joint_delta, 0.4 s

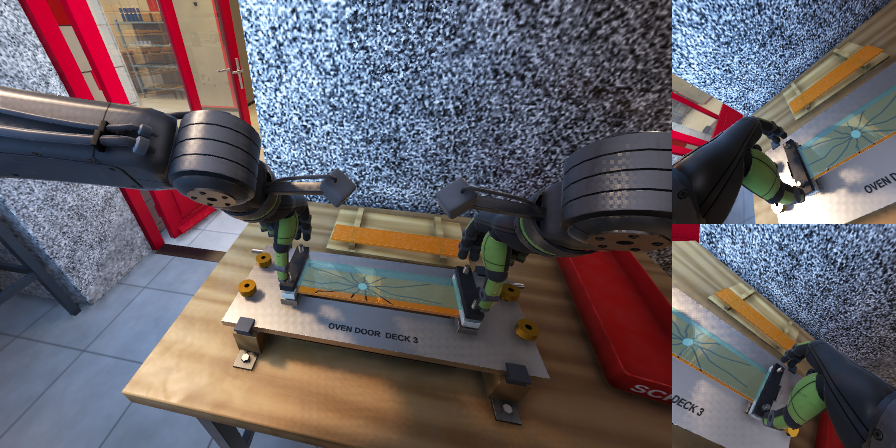R joints 123 46 -96 129 82 -84 83, 406 -131 142, 0 0 -100, 100 1 0, 78, tips 15 0 124, 24 94 125, 6 93 125, -10 40 66, -22 39 59. L joints 139 45 -115 129 86 -72 83, 408 141 140, 0 0 -100, -100 -1 0, 79, tips 15 0 125, 24 -95 126, 7 -94 126, -10 -40 66, -21 -39 59. Torso joints 296. Base. Camera 107 16 430, 79 15 -59, 18 -98 0

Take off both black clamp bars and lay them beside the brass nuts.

R473503483520460512522518t500487499i500512498m500512500r500500500l500500499 L485496475519461519531517t500513498i500489498m500488500r500500500l500500500
